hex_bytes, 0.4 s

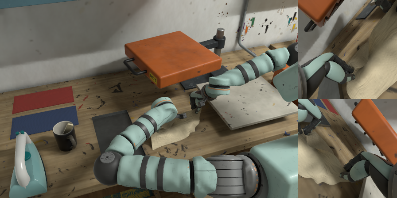R 186 751 895, 0 100 0, -52 0 85, 1, tips 13 28 105, 18 42 105, 3 42 105. L 23 788 826, -1 100 1, 35 1 -94, 2, tips 13 -27 105, 18 -41 105, 4 -41 105. Camera 832, -1 61 79, 100 1 0

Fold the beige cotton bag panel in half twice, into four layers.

7ED71B6BA93780F8D9FFF8008008008008008008008008008158906016AA7FE831FFF800800800800800800800800800
